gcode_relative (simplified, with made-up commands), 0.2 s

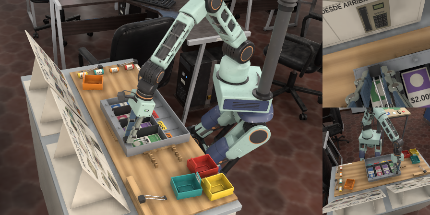R 484 398 78, 26 11 -96, 40 -92 0, 21. Base. Camera 454 1570 1103, -6 -80 -60, -100 2 7

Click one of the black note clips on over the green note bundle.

G91 G1 X0.0 Y0.0 Z0.0 A-0.2 B0.0 C0.0 S32.1
